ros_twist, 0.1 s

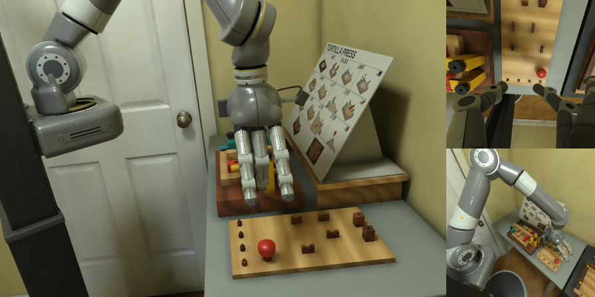R 289 -446 164, 0 0 -100, -54 -84 0, 51, tips 0 -38 176, 30 123 158, 0 36 178, -30 123 158. Base. Camera -101 -926 461, 51 78 -36, 81 -58 -11

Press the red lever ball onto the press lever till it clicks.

twist: {linear: {x: -0.118, y: -0.159, z: -0.154}, angular: {x: 0.02, y: 0.00, z: -0.05}}
gripper: {position: 0.052}
thumb: {thumb_x: 0.000, thumb_y: 0.000, thumb_z: 0.000}
index: {index_x: 0.000, index_y: 0.010, index_z: -0.004}
middle: {middle_x: 0.000, middle_y: 0.000, middle_z: 0.000}
ring: {ring_x: 0.000, ring_y: 0.000, ring_z: 0.000}
cmd_vel: {linear: {x: 0.000, y: 0.000}, angular: {z: 0.00}}
